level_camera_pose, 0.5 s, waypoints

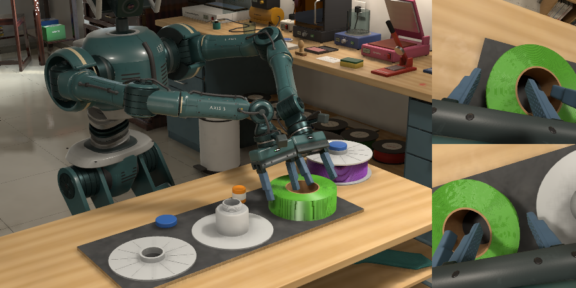R 149 747 1667, 25 94 -24, -82 7 -56, 72. L 256 746 1744, 34 73 -59, -82 -7 -56, 72. Base. Camera 1679, -1 35 94, 100 3 0
R537687667525594476418507444072 L564687686534573441418493444072 B500500500

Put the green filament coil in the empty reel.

R537688667525594476418507444032 L564688686534573441418493444032
